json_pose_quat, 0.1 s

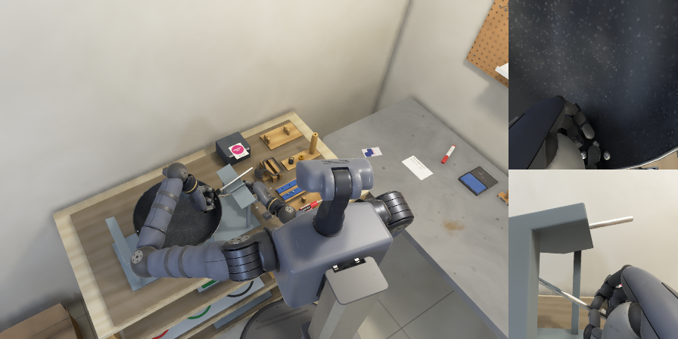R 514 91 92, 51 67 -53, 78 -10 62, 0, tips 17 42 105, 19 56 107, 7 45 63, -11 43 56, -22 42 51. L 469 209 168, 19 -81 -55, 58 -36 73, 3, tips 17 -34 106, 18 -61 108, 7 -43 74, -10 -40 66, -21 -39 59. Base. Camera -417 386 1478, 58 -22 -78, -33 -94 2
{"right": {"position": [0.514, 0.091, 0.092], "rotation": [0.023, -0.563, -0.670, -0.483], "gripper": 0.000, "thumb": [0.017, 0.042, 0.105], "index": [0.019, 0.056, 0.107], "middle": [0.007, 0.045, 0.063], "ring": [-0.011, 0.043, 0.056], "little": [-0.022, 0.042, 0.051]}, "left": {"position": [0.469, 0.209, 0.168], "rotation": [0.471, 0.822, 0.315, -0.064], "gripper": 0.003, "thumb": [0.017, -0.034, 0.106], "index": [0.018, -0.061, 0.108], "middle": [0.007, -0.043, 0.074], "ring": [-0.010, -0.040, 0.066], "little": [-0.021, -0.039, 0.059]}, "base": [0.000, 0.000, 0.000]}

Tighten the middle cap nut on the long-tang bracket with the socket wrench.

{"right": {"position": [0.514, 0.091, 0.093], "thumb": [0.022, 0.065, 0.089], "index": [0.028, 0.026, 0.076], "ring": [-0.010, 0.043, 0.056]}, "left": {"position": [0.469, 0.208, 0.168], "thumb": [0.017, -0.035, 0.107], "index": [0.018, -0.059, 0.109], "middle": [0.007, -0.043, 0.073], "ring": [-0.010, -0.040, 0.065], "little": [-0.022, -0.039, 0.059]}}
